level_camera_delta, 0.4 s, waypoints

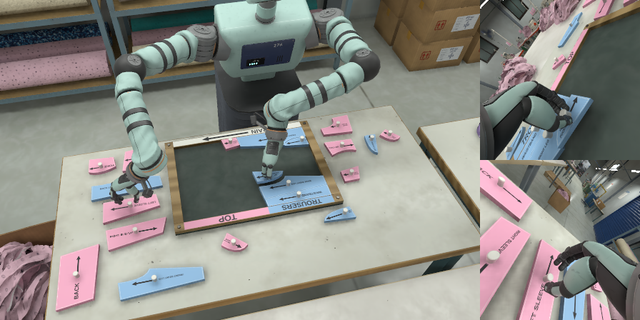R -343 951 660, 1 100 0, -100 1 4, 32, tips 13 17 105, 20 62 105, 6 61 106. L 74 946 752, 1 100 -1, 20 1 98, 6, tips 13 -28 105, 20 -48 105, 5 -46 106. Base. Camera 990, -1 76 65, 100 1 0

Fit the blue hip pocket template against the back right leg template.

R501499501500500500501t500499500i499501500m500500500 L502500500500500500494t500496499i499502499m500501499 B500500500
